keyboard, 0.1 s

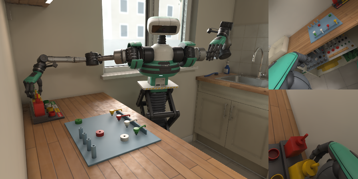R -578 308 1022, -1 100 1, -24 0 -97, 43, tips 15 18 124, 24 76 125, 6 76 125, -10 40 62, -21 39 56. L 491 101 1145, 0 100 0, 75 0 66, 96, tips 15 12 123, 21 -106 124, 4 -106 125, -13 -107 122, -28 -104 102. Base. Camera 438, 0 26 97, 100 0 0

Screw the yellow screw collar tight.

R> r1 s1 q2 x1
